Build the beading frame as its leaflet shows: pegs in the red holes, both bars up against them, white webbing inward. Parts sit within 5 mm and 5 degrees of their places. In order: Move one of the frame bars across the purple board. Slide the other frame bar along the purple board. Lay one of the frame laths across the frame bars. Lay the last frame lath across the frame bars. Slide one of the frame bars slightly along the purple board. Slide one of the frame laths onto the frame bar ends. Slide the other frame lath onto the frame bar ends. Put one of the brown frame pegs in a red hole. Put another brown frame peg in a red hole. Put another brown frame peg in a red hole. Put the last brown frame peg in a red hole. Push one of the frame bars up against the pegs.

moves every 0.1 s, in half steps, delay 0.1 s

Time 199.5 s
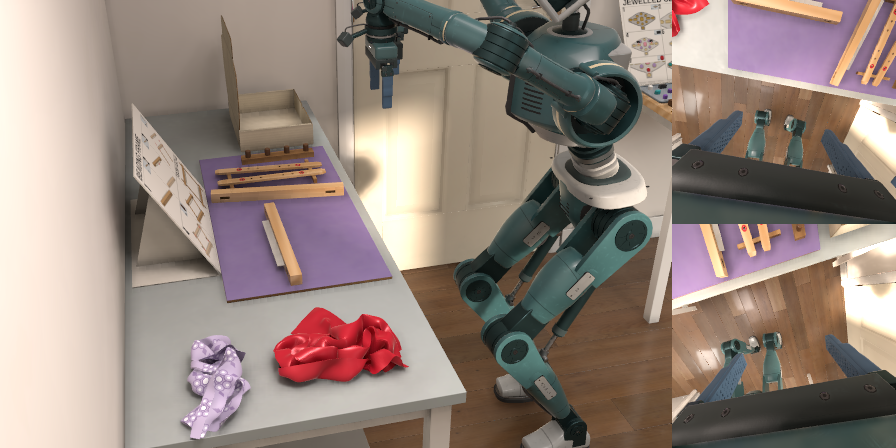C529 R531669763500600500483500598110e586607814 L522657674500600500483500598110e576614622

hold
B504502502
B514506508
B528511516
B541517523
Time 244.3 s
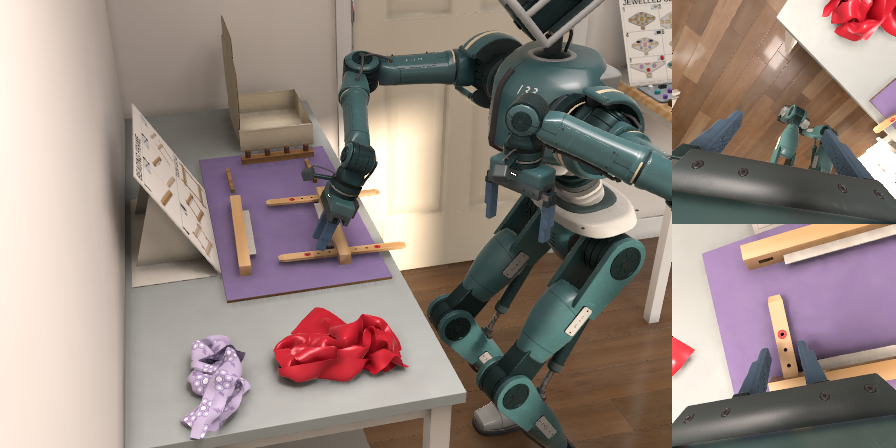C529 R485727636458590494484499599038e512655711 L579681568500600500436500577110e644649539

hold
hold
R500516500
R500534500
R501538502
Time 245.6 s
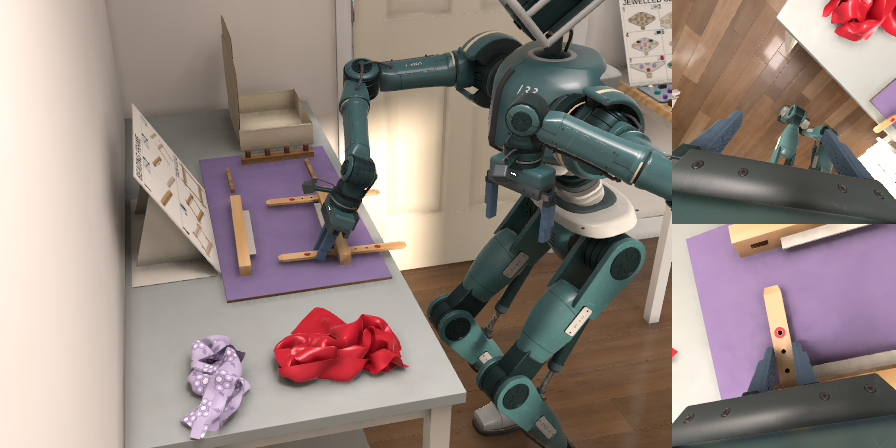C529 R485735636458590494484499599023e512659710 L579681568500600500436500577110e644649539

R485500498
R469500495500500500490
R454500493
R449500490
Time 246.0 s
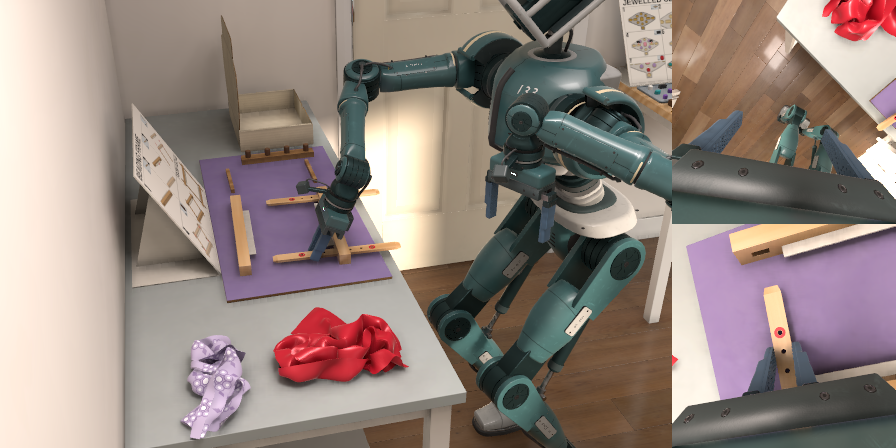C529 R479735636458591494484499599023e512660709 L579681568500600500436500577110e644649539

R452498492
R458498492
R467498493
R475498495
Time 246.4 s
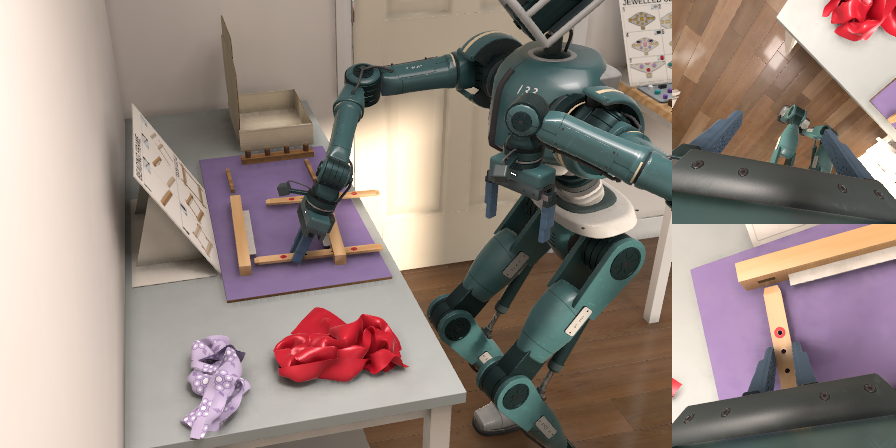C529 R470735634458590494484499599023e513661706 L578681568500600500436500577110e644649539

R478498496
R475500495
R469500493
R465500494
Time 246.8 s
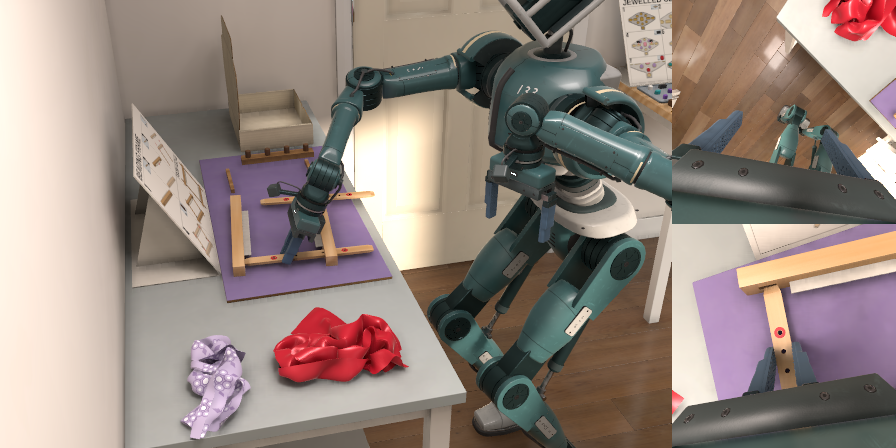C529 R464735633458591494485499599023e514663703 L579681568500600500436500577110e644649539

R465500494
R469500495
R475498495
R482498497
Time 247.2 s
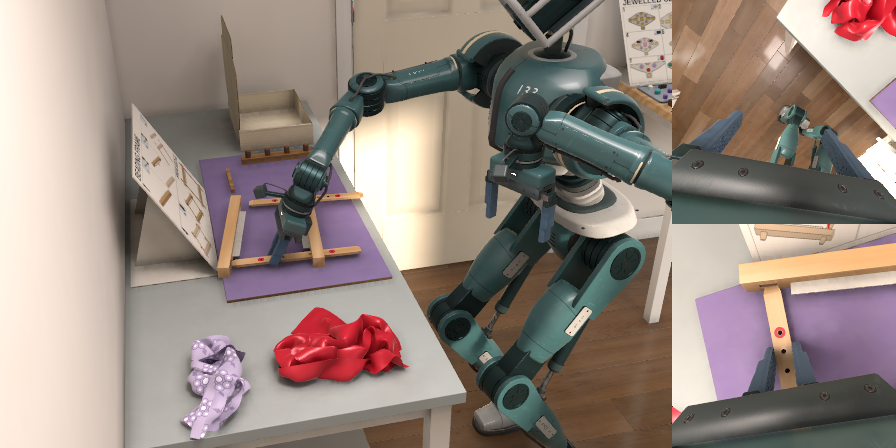C529 R459735632458591494484499599023e515664700 L579681568500600500436500577110e644649539

hold
hold
hold
R507500502
R516498504
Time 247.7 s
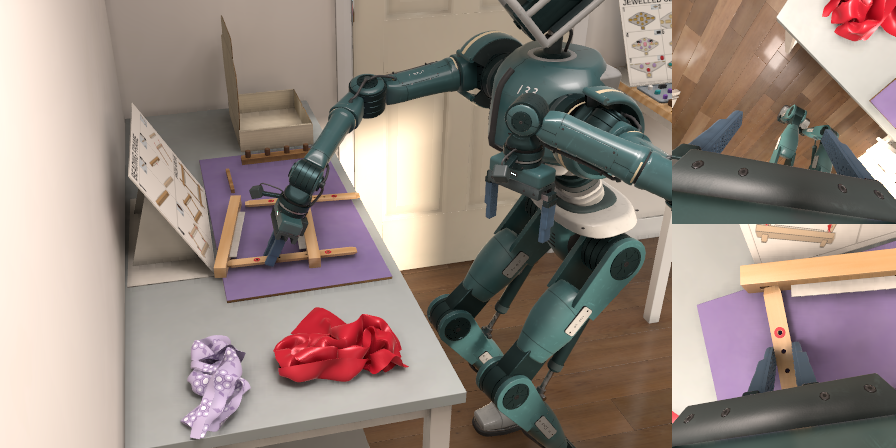C529 R457735632458590494484499599023e515665698 L578681568500600500436500577110e644649539

R525498505
R529498506
R533500505
R533500507
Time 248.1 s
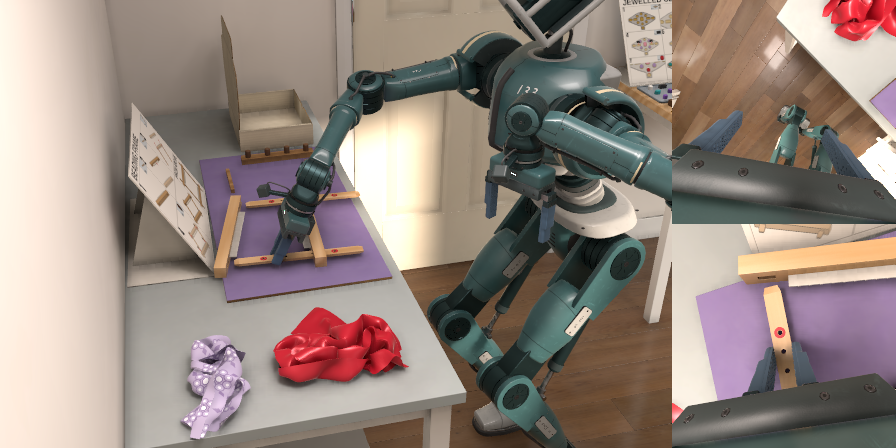C529 R462735633457590494484499599023e514663703 L578681568500600500436500577110e644649539

R531500505
R524500503
R513500502
R506500500
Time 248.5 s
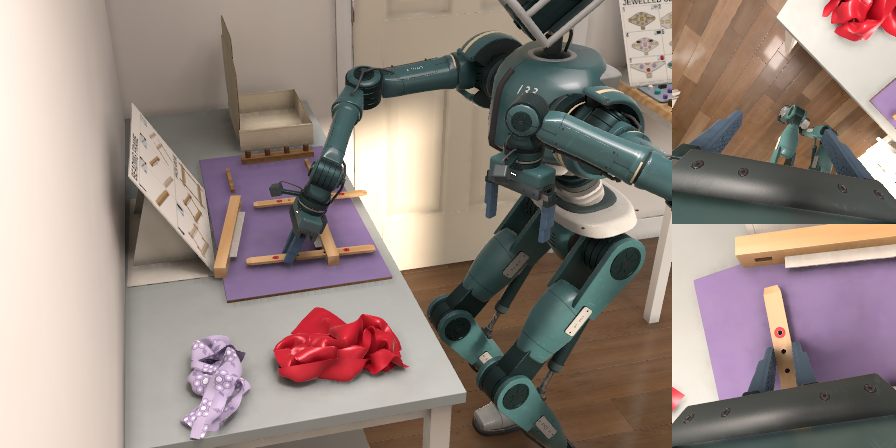C529 R468735634458590494484499599023e513662705 L579681568500600500436500577110e644649539

hold
hold
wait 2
R507498502
R513498502500500500500
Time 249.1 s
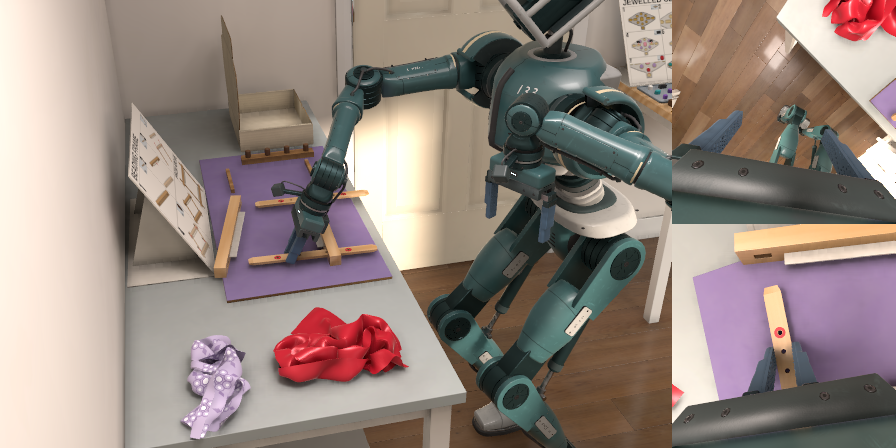C529 R469735634458590494484499599023e513662705 L578681568500600500436500577110e644649539

R516498504
R516500504
R512500505
R507500502
